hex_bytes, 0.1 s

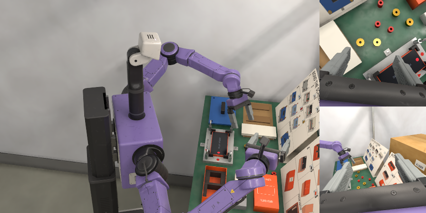R 368 903 1041, 50 7 87, 86 -15 -48, 94. L 391 1210 1533, 29 87 -40, -80 -1 -60, 94. Base. Camera 1325, 0 59 81, 100 0 0

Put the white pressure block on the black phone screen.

80080080080080080000082278181286A80173B001800800800
